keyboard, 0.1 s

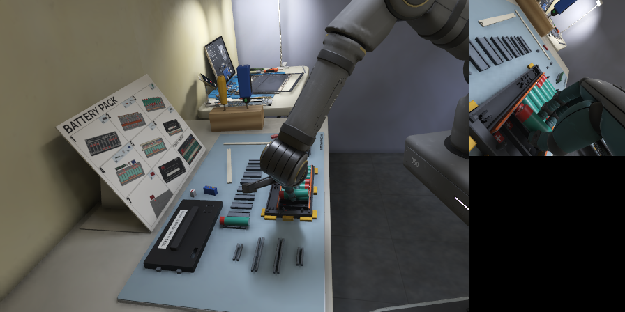R 80 431 650, 14 97 21, 14 -23 96, 13, tips 13 27 104, 18 53 105, 3 53 105. Base. Camera 481, -5 45 89, 99 12 0

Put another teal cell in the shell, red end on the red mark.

> x13
